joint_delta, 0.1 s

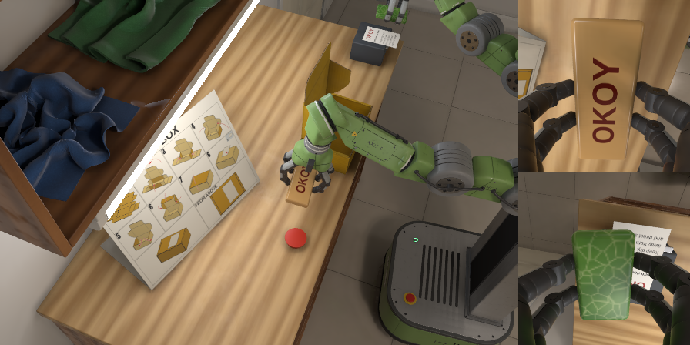R joints 38 -6 91 39 65 -156 -65, 442 -489 1009, 8 -11 -99, -4 99 -11, 49, tips 19 -32 146, 18 33 146, -18 33 146, -18 -33 146. L joints 5 5 81 33 59 -144 54, 585 229 988, 13 -2 -99, -99 -1 -13, 53, tips 18 35 146, 18 -34 146, -18 -34 146, -18 35 146. Torso joints 682. Base. Camera 505 954 1999, 15 -57 -81, -96 -27 0

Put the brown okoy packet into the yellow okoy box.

R502498507498504497501485t500527491i500461485m500460484r500539485 L484412568539521470534485t500490498i500514497m500515497r500484497 T499 B500500500
